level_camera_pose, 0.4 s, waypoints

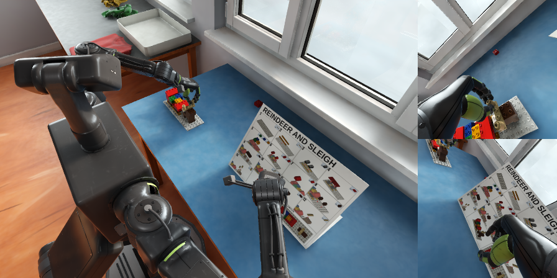R 152 730 395, 1 100 0, 36 0 93, 22, tips 15 21 124, 15 72 125, 6 43 74, -10 40 66, -21 39 60. L -95 758 898, 2 100 4, -83 4 -56, 7, tips 15 -36 124, 24 -58 125, 6 -58 125, -10 -43 56, -22 -42 51. Base. Camera 875, -2 75 66, 100 2 0
R538682349501600500536500593022t500500500i500500500m500500500r500500500l500500500 L476690475502600504417504444007t500500500i500500500m500500500r500500500l500500500 B500500500

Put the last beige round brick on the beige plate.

Rt500501500i500499500m499500500l501500499 L476691474501600503417503444000t501484495i498509497m499509496
